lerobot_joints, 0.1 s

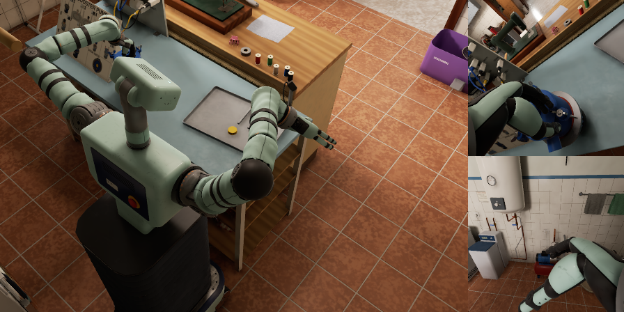R joints 23 147 7 130 -119 105 -50, 369 -392 480, 68 -20 -71, -27 -96 2, 81, tips 13 -10 103, 18 89 104, 3 90 105. L joints -24 102 31 106 109 -78 59, 402 497 259, -17 -6 -98, -93 -31 18, 25, tips 13 -20 105, 20 -58 105, 6 -58 105. Torso joints 271. Base. Camera -447 -715 1438, 49 38 -79, 63 -78 1
{"right_j1.pos": 23.4, "right_j2.pos": 146.6, "right_j3.pos": 6.8, "right_j4.pos": 129.7, "right_j5.pos": -118.5, "right_j6.pos": 104.7, "right_j7.pos": -50.0, "right_grip.pos": 100, "right_thumb_x.pos": 12.6, "right_thumb_y.pos": -10.3, "right_thumb_z.pos": 103.3, "right_index_x.pos": 17.8, "right_index_y.pos": 89.0, "right_index_z.pos": 104.3, "right_middle_x.pos": 3.4, "right_middle_y.pos": 89.7, "right_middle_z.pos": 105.3, "left_j1.pos": -24.4, "left_j2.pos": 101.6, "left_j3.pos": 31.1, "left_j4.pos": 106.2, "left_j5.pos": 109.0, "left_j6.pos": -78.5, "left_j7.pos": 58.9, "left_grip.pos": 31, "left_thumb_x.pos": 12.5, "left_thumb_y.pos": -20.3, "left_thumb_z.pos": 104.7, "left_index_x.pos": 20.3, "left_index_y.pos": -57.8, "left_index_z.pos": 105.1, "left_middle_x.pos": 5.7, "left_middle_y.pos": -58.0, "left_middle_z.pos": 105.4, "t1.pos": 270.7, "forward.pos": 0.0, "left.pos": 0.0, "turn_left.pos": 0.0}

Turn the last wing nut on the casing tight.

{"right_j1.pos": 23.4, "right_j2.pos": 146.6, "right_j3.pos": 6.7, "right_j4.pos": 129.7, "right_j5.pos": -118.6, "right_j6.pos": 104.7, "right_j7.pos": -50.0, "right_grip.pos": 100, "right_thumb_x.pos": 12.6, "right_thumb_y.pos": -10.3, "right_thumb_z.pos": 103.3, "right_index_x.pos": 17.8, "right_index_y.pos": 89.0, "right_index_z.pos": 104.3, "right_middle_x.pos": 3.4, "right_middle_y.pos": 89.6, "right_middle_z.pos": 105.3, "left_j1.pos": -28.5, "left_j2.pos": 107.2, "left_j3.pos": 32.7, "left_j4.pos": 109.6, "left_j5.pos": 105.5, "left_j6.pos": -87.6, "left_j7.pos": 98.2, "left_grip.pos": 31, "left_thumb_x.pos": 12.5, "left_thumb_y.pos": -20.4, "left_thumb_z.pos": 104.7, "left_index_x.pos": 20.3, "left_index_y.pos": -57.4, "left_index_z.pos": 105.1, "left_middle_x.pos": 5.7, "left_middle_y.pos": -58.0, "left_middle_z.pos": 105.4, "t1.pos": 270.7, "forward.pos": -0.1, "left.pos": 0.1, "turn_left.pos": 0.0}
